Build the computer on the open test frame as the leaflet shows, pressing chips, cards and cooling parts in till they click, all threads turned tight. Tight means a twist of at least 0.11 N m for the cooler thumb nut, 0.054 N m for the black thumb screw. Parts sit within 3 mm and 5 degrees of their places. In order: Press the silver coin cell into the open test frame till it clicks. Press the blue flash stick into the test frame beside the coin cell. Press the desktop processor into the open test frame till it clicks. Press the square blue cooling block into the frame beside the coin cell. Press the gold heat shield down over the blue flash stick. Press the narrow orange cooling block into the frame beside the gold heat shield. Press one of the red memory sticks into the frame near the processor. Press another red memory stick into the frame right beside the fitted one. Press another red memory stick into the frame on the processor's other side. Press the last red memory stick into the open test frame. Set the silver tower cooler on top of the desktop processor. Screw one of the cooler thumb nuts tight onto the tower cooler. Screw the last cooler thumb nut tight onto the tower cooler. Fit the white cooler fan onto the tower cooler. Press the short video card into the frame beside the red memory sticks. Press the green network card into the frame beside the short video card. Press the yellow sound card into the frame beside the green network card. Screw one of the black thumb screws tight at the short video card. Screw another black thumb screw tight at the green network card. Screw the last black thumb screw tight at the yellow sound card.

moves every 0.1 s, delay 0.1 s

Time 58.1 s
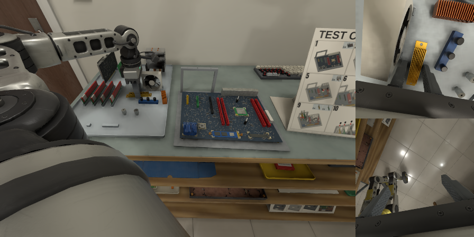C545 R627526200500600500569500428110e560465224 L458589378500600500507500400033e410528324 E546545

hold
L500500500500500500467
hold
hold
hold
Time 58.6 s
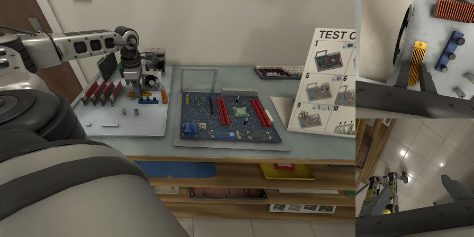C545 R627526200500600500569500428110e559465224 L458590378500600500507500400021e410528324 E546545

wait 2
L501496499
L503490498
L510483493
L519479486500501500500
L530480479
L537485473500502500500
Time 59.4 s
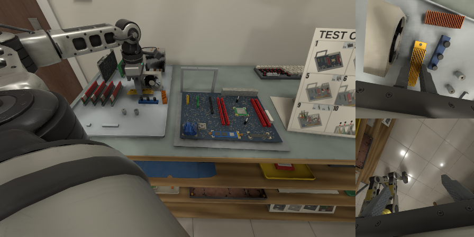C545 R627526200500600500569500428110e560465224 L461585376500600500507500400021e410528325 E546545

L542492470
L543497469499502500500
L544499469499502500500
L544499468500502500500
L544498468500502500500
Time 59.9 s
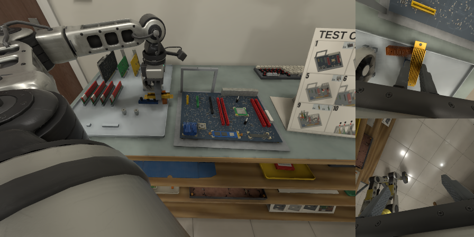C545 R627526200500600500569500428110e559465224 L484579359500600500503500400021e418528331 E546545

Re500500500 L544498469500502500500e531497518
L544499469499502499500
L544498469500502499500
L544499468500502500500
L544499468500502500500
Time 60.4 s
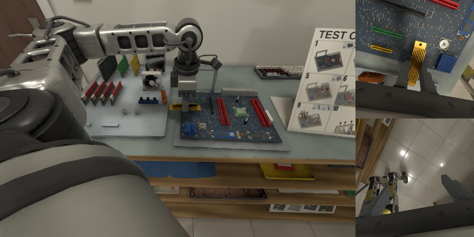C545 R627526200500600500569500428110e559465224 L507578342500600500499500400021e435528341 E546545

L544500469499502500500
L542501469499502499500e549497506
L538505472500502499500
L532508477
L521510485500501500500
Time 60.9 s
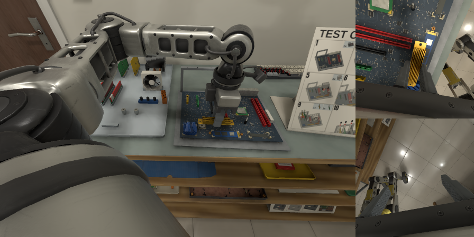C545 R627525200500600500569500428110e559465224 L529578326500600500496500400021e460526346 E546545

L510508493
L504505498
hold
L500500500
hold
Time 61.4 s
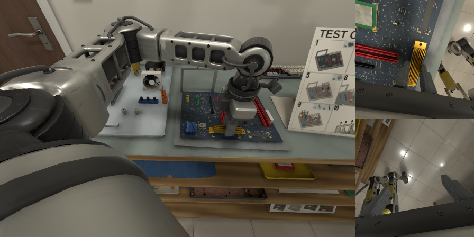C545 R627525200500600500569500428110e559465224 L536582322500600500495500400021e468528345 E546545

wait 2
L500502500
L500504500
L500507500
L500508500
L500507500
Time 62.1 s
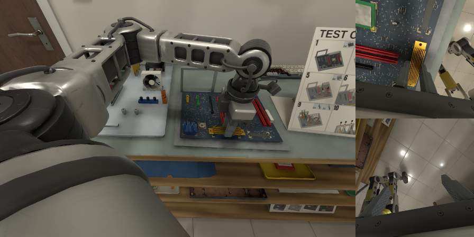C545 R627525200500600500569500428110e559465224 L536583322500600500495500400021e468529345 E546545

L500504500
L500503500
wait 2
L499507500
L499510500
L500513500
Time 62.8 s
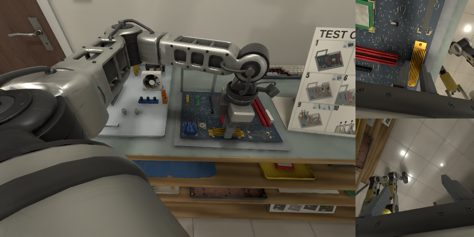C545 R627525200500600500569500428110e560465224 L536585322500600500495500400021e468530345 E546545

L500515500
L500516500
L500515500
L500511500
L500506500
L500501500
